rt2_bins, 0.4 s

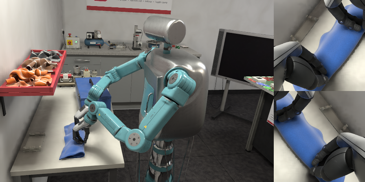R 463 -94 39, -13 -3 -99, 97 21 -13, 1, tips 15 37 124, 21 53 124, 4 53 124. L 464 44 39, -12 3 -99, -96 23 13, 2, tips 15 -38 124, 21 -54 124, 4 -55 124. Base. Camera 441 1133 768, -21 -91 -37, -98 20 6

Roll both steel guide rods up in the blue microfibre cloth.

0 126 128 128 128 128 128 230 128 128 128 128 130 128 128 130 128 126 128 128 128 128 128 235 128 128 128 129 126 128 128 127 128 128 128 128
